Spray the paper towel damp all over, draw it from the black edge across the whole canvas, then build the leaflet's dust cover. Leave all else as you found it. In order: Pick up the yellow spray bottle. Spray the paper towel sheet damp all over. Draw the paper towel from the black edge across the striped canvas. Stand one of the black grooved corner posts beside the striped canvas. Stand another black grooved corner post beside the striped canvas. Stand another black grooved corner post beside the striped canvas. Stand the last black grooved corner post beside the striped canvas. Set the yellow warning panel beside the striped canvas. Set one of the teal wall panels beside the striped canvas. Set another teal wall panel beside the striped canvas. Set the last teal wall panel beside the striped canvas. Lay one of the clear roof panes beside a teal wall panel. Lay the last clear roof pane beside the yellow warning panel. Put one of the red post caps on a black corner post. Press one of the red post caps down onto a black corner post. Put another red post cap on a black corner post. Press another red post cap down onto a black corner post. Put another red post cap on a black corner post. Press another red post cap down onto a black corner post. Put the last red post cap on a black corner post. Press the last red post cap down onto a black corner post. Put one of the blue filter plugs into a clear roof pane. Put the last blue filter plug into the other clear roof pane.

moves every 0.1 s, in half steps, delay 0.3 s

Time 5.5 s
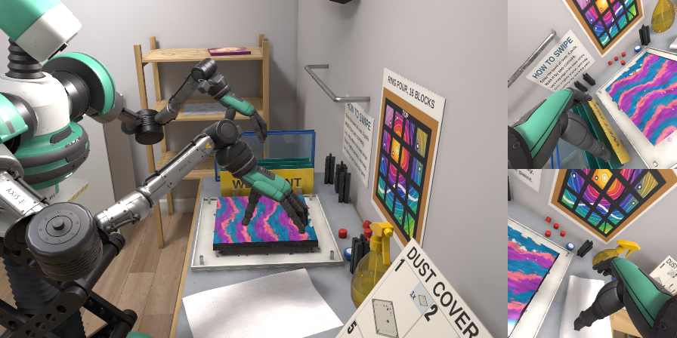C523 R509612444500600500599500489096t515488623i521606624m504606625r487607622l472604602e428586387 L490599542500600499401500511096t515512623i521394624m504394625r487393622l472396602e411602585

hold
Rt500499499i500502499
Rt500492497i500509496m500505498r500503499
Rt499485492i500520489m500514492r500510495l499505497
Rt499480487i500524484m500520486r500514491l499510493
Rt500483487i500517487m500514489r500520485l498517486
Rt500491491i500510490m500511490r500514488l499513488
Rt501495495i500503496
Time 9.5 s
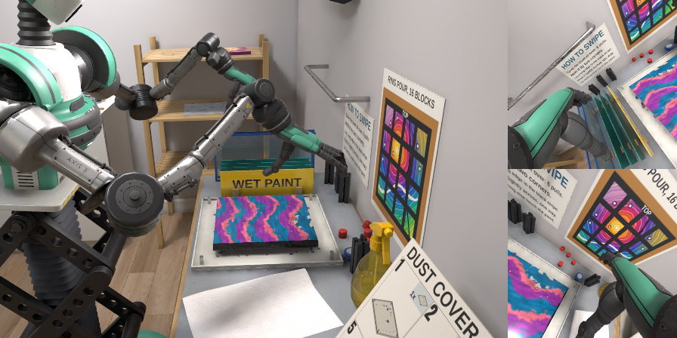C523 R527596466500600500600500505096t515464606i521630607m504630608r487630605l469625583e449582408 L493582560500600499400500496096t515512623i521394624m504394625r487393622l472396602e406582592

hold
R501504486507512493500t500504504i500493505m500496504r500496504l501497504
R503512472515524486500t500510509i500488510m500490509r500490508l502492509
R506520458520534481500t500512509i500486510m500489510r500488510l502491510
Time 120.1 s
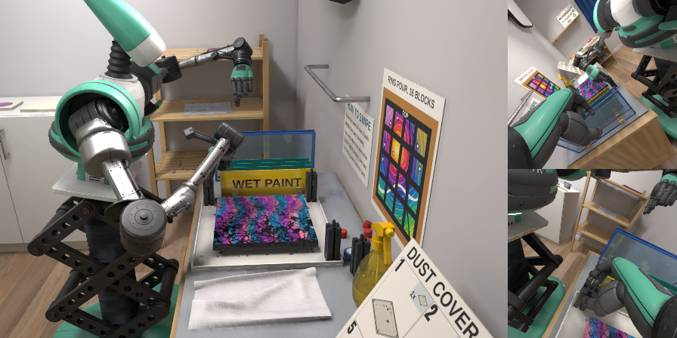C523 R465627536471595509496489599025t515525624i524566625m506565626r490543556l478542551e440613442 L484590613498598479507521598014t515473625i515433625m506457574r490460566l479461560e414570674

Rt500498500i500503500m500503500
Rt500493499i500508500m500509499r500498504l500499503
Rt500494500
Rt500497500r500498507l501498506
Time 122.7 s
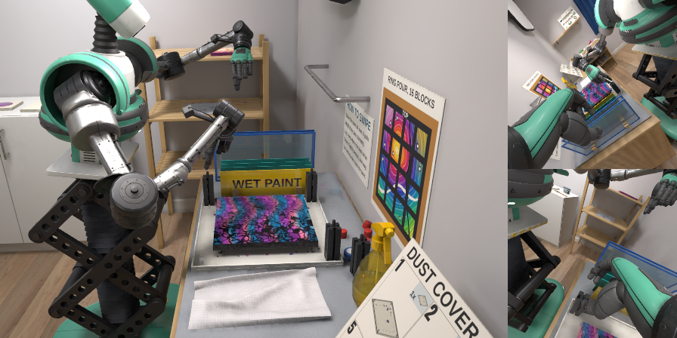C523 R465613536471595509496489599042t515518624i524575625m506575625r490541566l478539559e436599445 L484575612499598479508521598014t515473625i515433625m506457574r490460566l479461560e418566671

R582502421493536495500
R587502416491540494500
R589502417491540494500
R589500417491540494500
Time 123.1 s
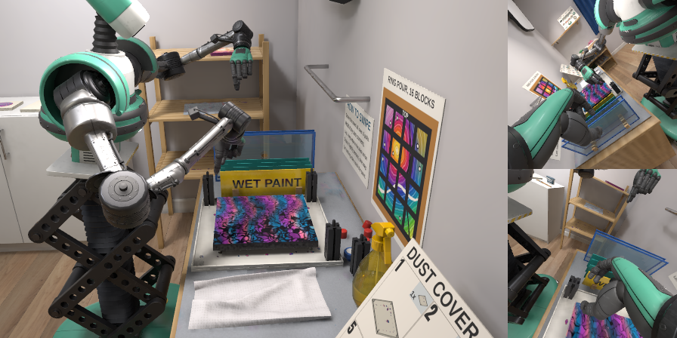C523 R478613524476596511516493598046t515516624i524577625m506577625r490541566l478539559e433594439 L484575612499598479508521598014t515473625i515433625m506457574r490460566l479461560e418566671

R589500417491540494500
R589502417491540494500
R589502417493540495500
R589502417493538495500
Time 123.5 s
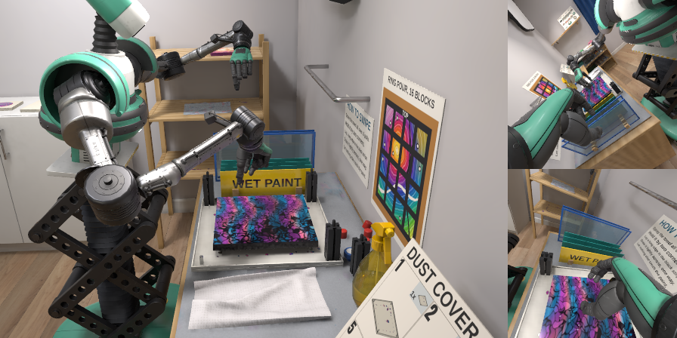C523 R495613508482598511540497591046t515516624i524577625m506577625r490541566l478539559e430590435 L484575612499598479508521598014t515473625i515433625m506457574r490460566l479461560e418566671

R588502419491540494500
R588502419491540494500
R588502419491540494500
R588502421491540494500
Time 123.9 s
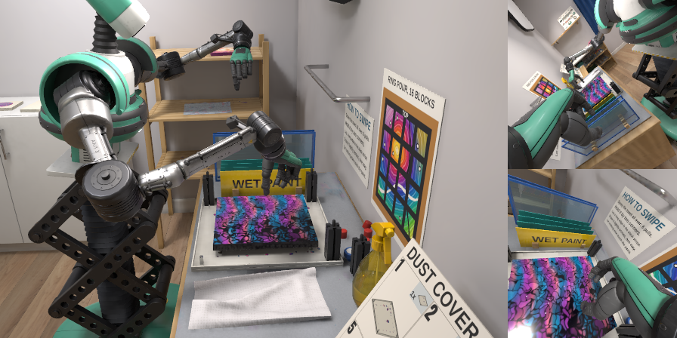C523 R516614488489599510568500574046t515516624i524577625m506577625r490541566l478539559e432587434 L484575612499598479508521598014t515473625i515433625m506457574r490460566l479461560e418566671

R588502421491540494500
R588502419489540494500
R588502421489538494500
R585502424491538494500
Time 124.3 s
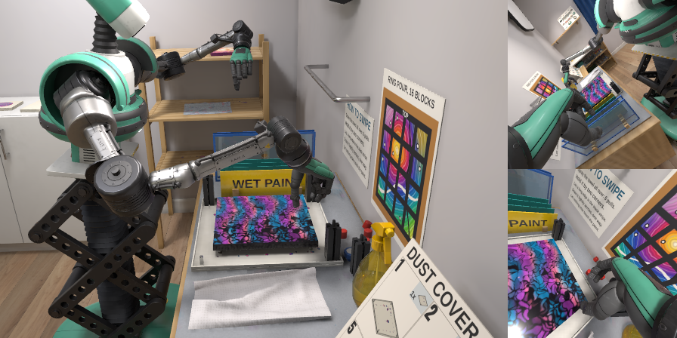C523 R533614472494600508584501554046t515516624i524577625m506577625r490541566l478539559e436586436 L484575612499598479508521598014t515473625i515433625m506457574r490460566l479461560e418566671

R577502433491534494500
R558502450493526495500
R538500468495516495500
R523500484496510497500
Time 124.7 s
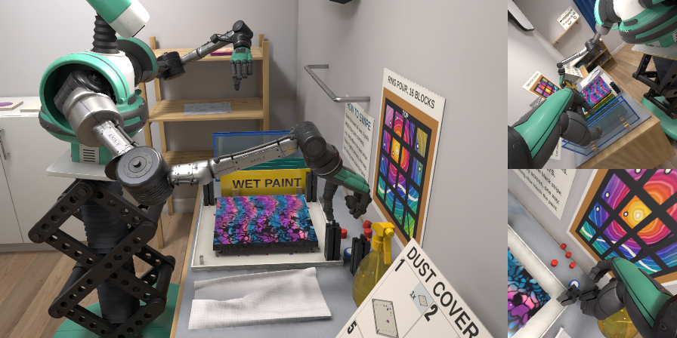C523 R551615455498600503596501529046t515516624i524577625m506577625r490541566l478539559e446583441 L484575612499598479508521598014t515473625i515433625m506457574r490460566l479461560e418566671

R514498492
R507498497498502498500
hold
hold
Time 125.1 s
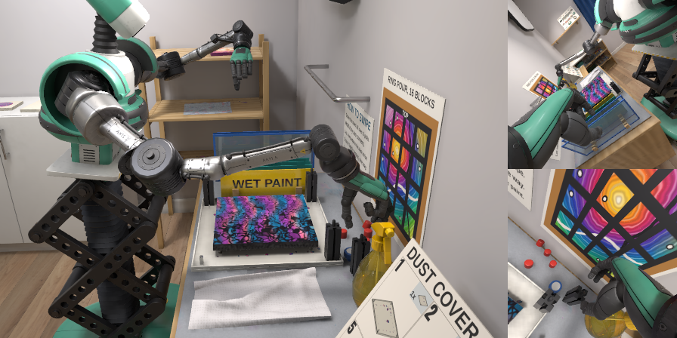C523 R558615448500600500598500518046t515516624i524577625m506577625r490541566l478539559e452581446 L484575612499598479508521598014t515473625i515433625m506457574r490460566l479461560e418566671

hold
R500522498500502500500
R502542498498504500500
R502552498
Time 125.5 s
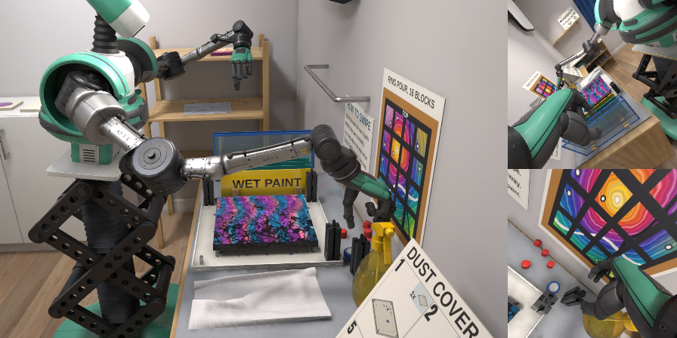C523 R559615448501600500598499517046t515516624i524577625m506577625r490541566l478539559e452581446 L484575612499598479508521598014t515473625i515433625m506457574r490460566l479461560e418566671

R500548500
R498542500
R498532500
R500516500
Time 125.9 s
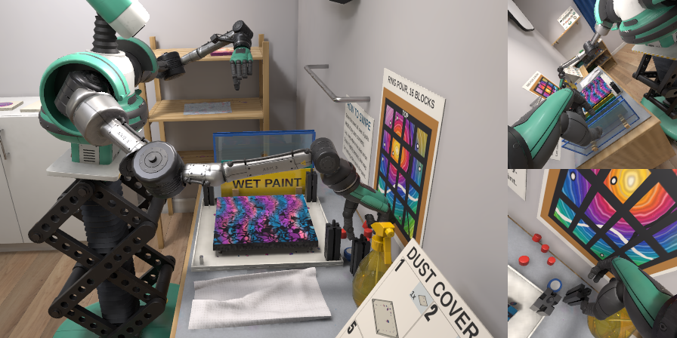C523 R559623448501600499599499516046t515516624i524577625m506577625r490541566l478539559e452583447 L484575612499598479508521598014t515473625i515433625m506457574r490460566l479461560e418566671

R500506500
hold
hold
Rt500503500i500498500m500497500
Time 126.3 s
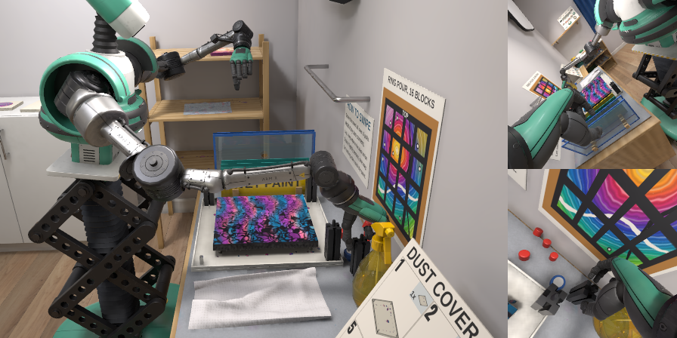C523 R559629448501600499599499516046t515516624i524577625m506577625r490541566l478539559e451585448 L484575612499598479508521598014t515473625i515433625m506457574r490460566l479461560e418566671

Rt500506500i500495500m500495500
hold
Rt500505500i500496500m500495500
Rt500504500i500496500m500495500
Rt500504500i500496500m500495500
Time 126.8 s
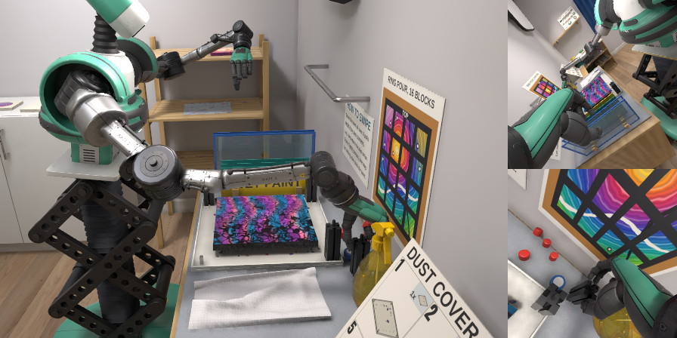C523 R559629448501600499599499516041t515519624i524575625m506574625r490541566l478539559e451585448 L484575612499598479508521598014t515473625i515433625m506457574r490460566l479461560e418566671

Rt500504500i500496500m500495500
Rt500505500i500496500m500495500
Rt500499500i500496500m500501500
Rt500502499i499500500m500499499
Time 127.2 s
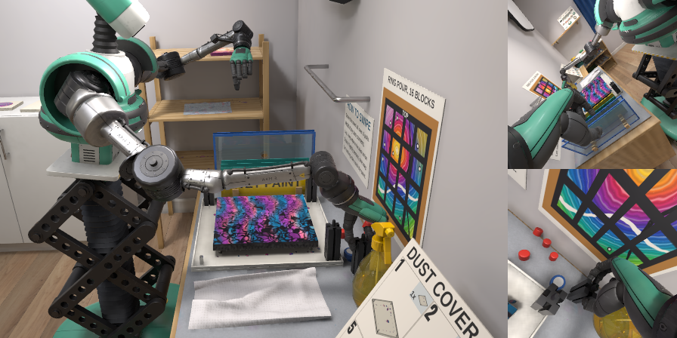C523 R559629448501600499599499516029t515524625i524569625m506568625r490541566l478539559e451585448 L484575612499598479508521598014t515473625i515433625m506457574r490460566l479461560e418566671

Rt501513497i499496499m500494498r500500499l501500499
Rt502524493i499492497m499489496r500500497l501500497
Rt503530490i499486496m499486495
Rm499486494r500500497
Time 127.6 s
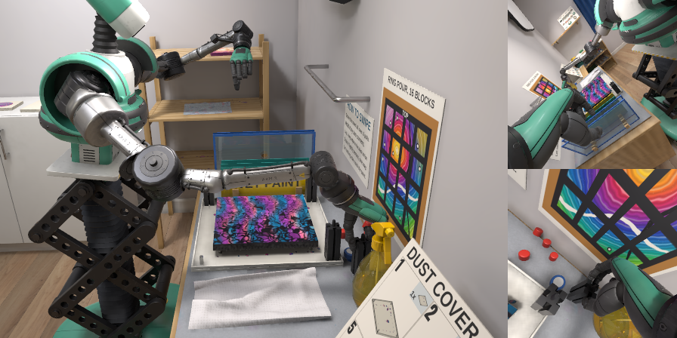C523 R559629448501600499599499516028t515524625i524566625m506567625r490541566l478539559e451585448 L484575612499598479508521598014t515473625i515433625m506457574r490460566l479461560e418566671

Rt502527490r500500497l500500498
Ri498487496l500500498
Rr500500497l500501498
R500494502r499500497l501501498
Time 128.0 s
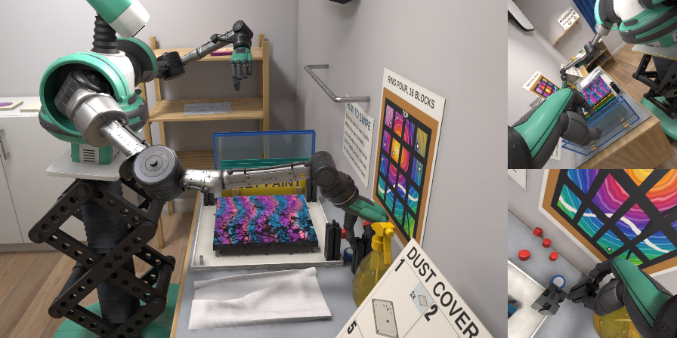C523 R559629448501600499599499516024t515527624i524566625m506566625r491540563l479539557e451585448 L484575612499598479508521598014t515473625i515433625m506457574r490460566l479461560e418566671

R496464501
R492430501500496500500r500501497l500501498
R484402501500492500500e493468472
R473388501500488500500
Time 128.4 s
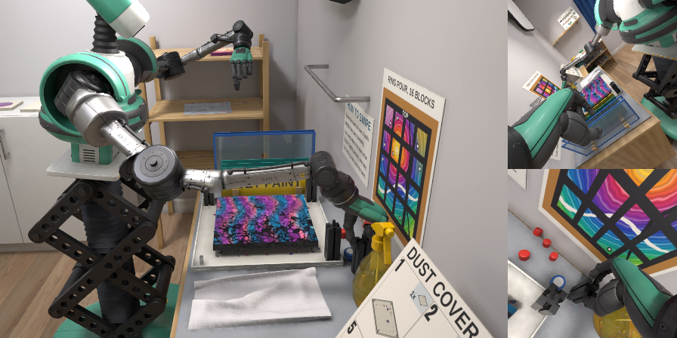C523 R559629448501600499599499516024t515527624i524566625m506566625r490540560l479540554e451585448 L484575612499598479508521598014t515473625i515433625m506457574r490460566l479461560e418566671

R463386503502484500500r499501499l500501499
R452390505502478500500
R434406506500468500500
R413426508500460500500t502527491r500501499
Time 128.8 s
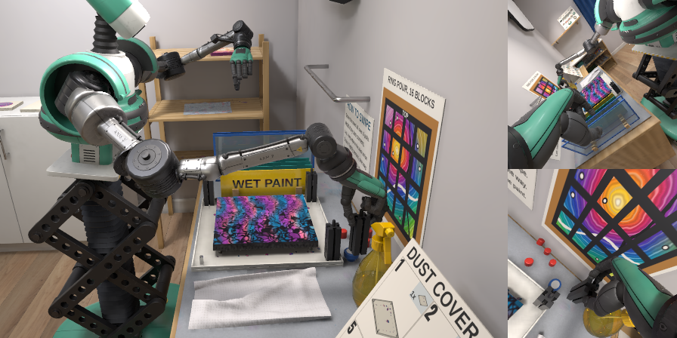C523 R555608448502600499598498522024t515527624i524566625m506566625r490541557l479541552e449578441 L484575612499598479508521598014t515473625i515433625m506457574r490460566l479461560e418566671

R394452511502452500500
R384472511502448502500 L498498500
R382488513502446502500
R380496512502444500500
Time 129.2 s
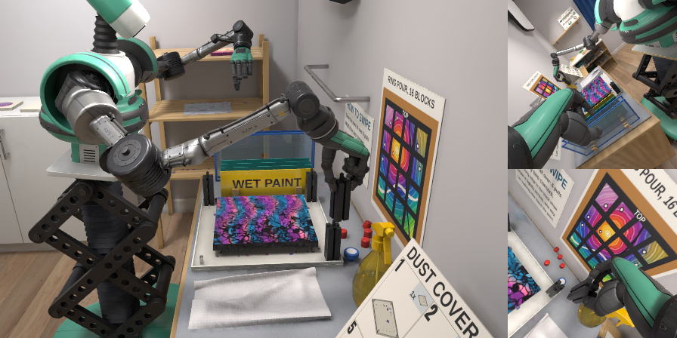C523 R542591450503600499591498540024t515527624i524566625m506566625r490542556l478542551e443575435 L484575613499598479508521598014t515473625i515433625m506457574r490460566l479461560e418566671

R380500512502444500500e408464457
R382500511502446502500e406430458
R406500511502456502500e426432472
R433502512504468503500e457476488
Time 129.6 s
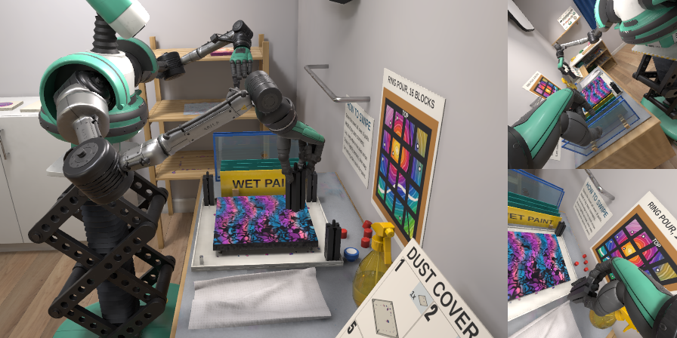C523 R518588452503600499570498572024t515527624i524566625m506566625r490543556l478542551e426573425 L484575612499598479508521598014t515473625i515433625m506457574r490460566l479461560e418566671

R446502508504474503500e478528500
R448506507502476502500
R438508507500472500500
R413526508500460500500
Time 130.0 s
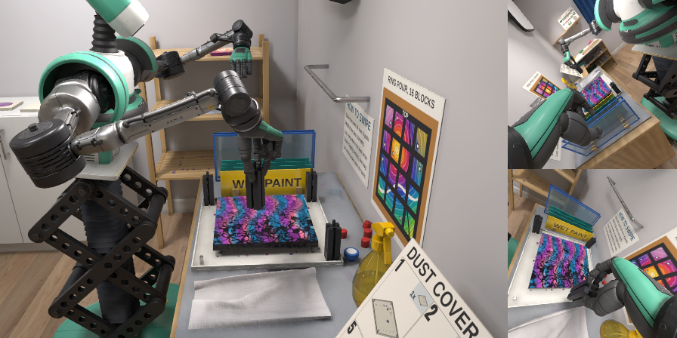C523 R497588456503600501542498591024t515527624i524566625m506566625r490543556l478542551e410566419 L483575613499598479508521598014t515473625i515433625m506457574r490460566l479461560e418566671

R403546509502456500500
R413572508502462502500e449568525
R434592506500470502500e438534515
R452602505500478502500e443520512
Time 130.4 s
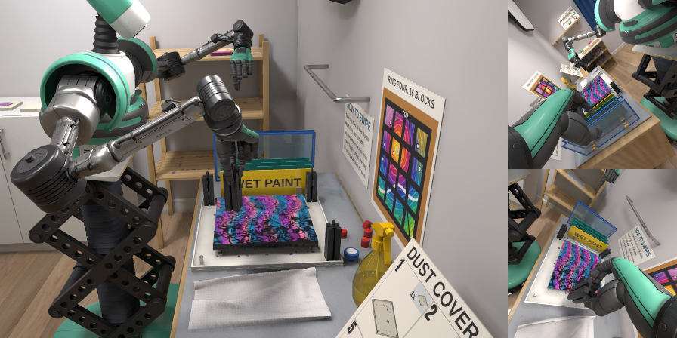C523 R483592457503600501519498598024t515527624i524566625m506566625r490543556l478542551e405582423 L484575612499598479508521598014t515473625i515433625m506457574r490460566l479461560e418566671

R467594504500484502500e459522515
R481570503e475520514
R492546501e486512508
R498526500500498500500
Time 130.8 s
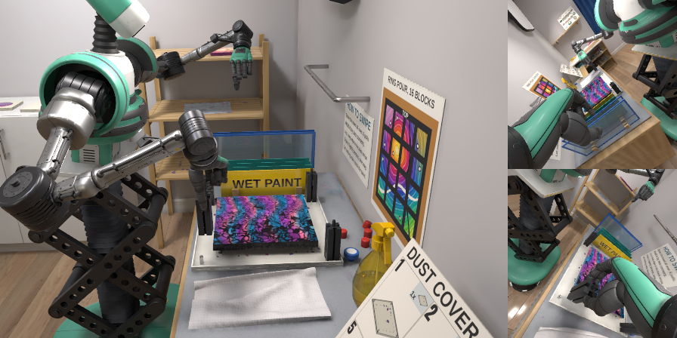C523 R471608459503600502500498600024t515527624i524566625m506566625r490543556l478542551e395588426 L484575612499598479508521598014t515473625i515433625m506457574r490460566l479461560e418566671

R498514500
R500504500
hold
hold
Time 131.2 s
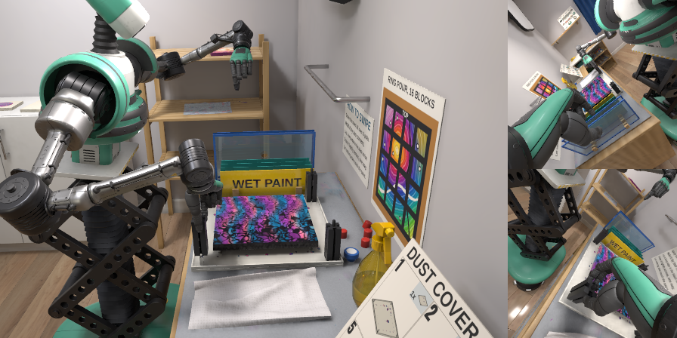C523 R468620459502600502496498600024t515527624i524566625m506566625r490543556l478542551e392591428 L484575612499598479508521598014t515473625i515433625m506457574r490460566l479461560e418566671

R500500500
R500504500500500502500
R498508500
R500508500
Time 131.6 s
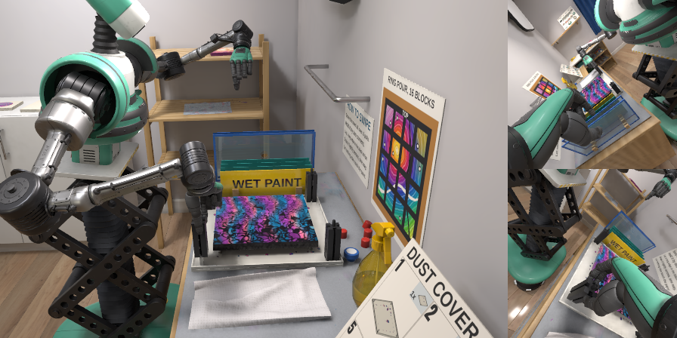C523 R468621459502600502496498600024t515527624i524566625m506566625r490543556l478542551e392591428 L484575612499598479508521598014t515473625i515433625m506457574r490460566l479461560e418566671

R500508500
R500508500
R500510500
R500510500
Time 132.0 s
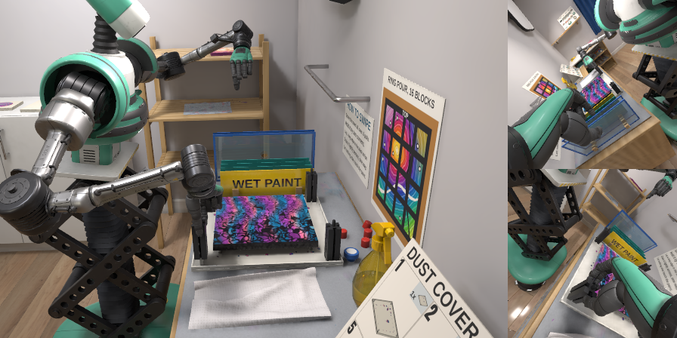C523 R468622459501600502496498600024t515527624i524566625m506566625r490543556l478542551e392591428 L484575612499598479508521598014t515473625i515433625m506457574r490460566l479461560e418566671

R500510500
R498510500
R498510500
R500510500
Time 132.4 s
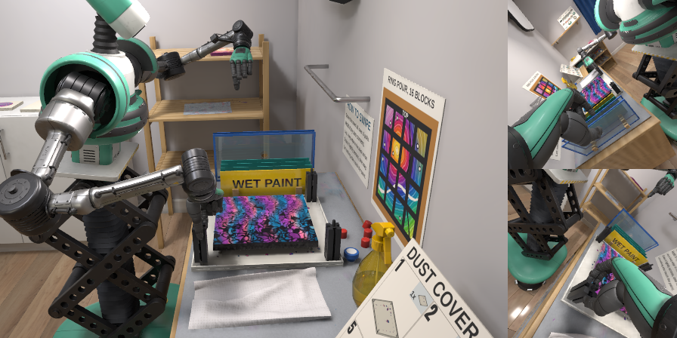C523 R468625459501600502496498600024t515527624i524566625m506566625r490543556l478542551e391592428 L484575612499598479508521598014t515473625i515433625m506457574r490460566l479461560e418566671

R500510500
R500508500
R500508500
R500506500
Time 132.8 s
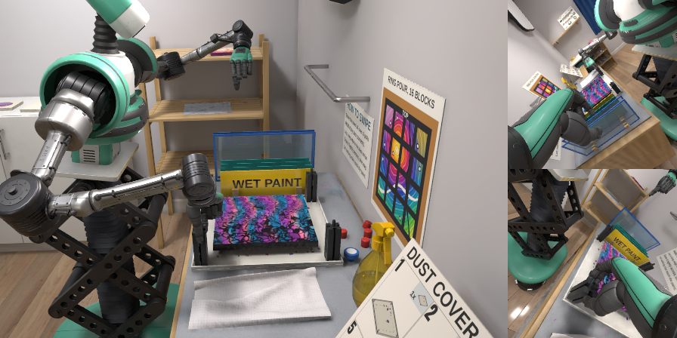C523 R468627459501600502495498600024t515527624i524566625m506566625r490543556l478542551e391592429 L484575612499598479508521598014t515473625i515433625m506457574r490460566l479461560e418566671

R500498500
hold
hold
R500500500
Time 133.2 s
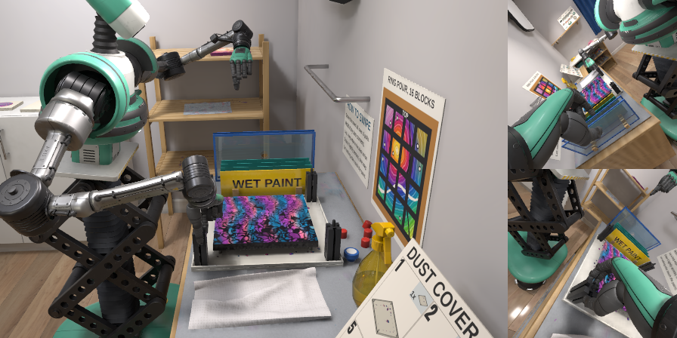C523 R468627459501600502496498600024t515527624i524566625m506566625r490543556l478542551e391592429 L484575613499598479508521598014t515473625i515433625m506457574r490460566l479461560e418566671

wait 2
Rt502523492i498488496m500488495
Rt501510498i499495499m500495499
Rt500499500i500501500m500501500
Rt500499500
Rt500499500i500502500m500502500
Rt500499500i500502500m500502500
